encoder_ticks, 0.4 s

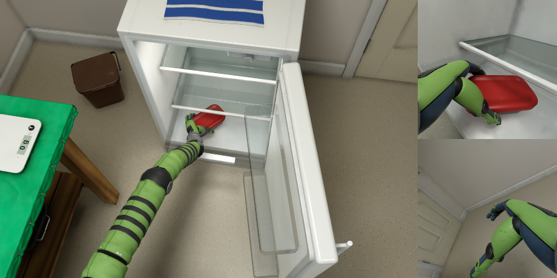R joints -35 25 -29 132 22 -40 56, 667 -156 618, 70 54 -47, 57 -82 -7, 118, tips 15 -28 141, 23 110 144, 6 110 144. L joints 37 87 -15 43 60 -26 8, 713 749 126, 60 16 -79, 18 -98 -6, 89, tips 16 5 147, 23 -102 143, 6 -95 144. Torso joints 30. Camera 353 -36 1776, 19 39 -90, 83 -55 -7
1654,2327,1717,3550,2299,1594,2680,118,15,-28,141,23,110,144,6,110,144,2464,3042,1875,2541,2728,1754,2143,89,16,5,147,23,-102,143,6,-95,144,30

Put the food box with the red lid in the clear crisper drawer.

1654,2327,1717,3549,2300,1594,2679,118,15,-28,141,23,110,144,6,110,144,2465,3046,1877,2534,2744,1760,2124,99,16,11,144,23,-106,143,6,-99,145,29
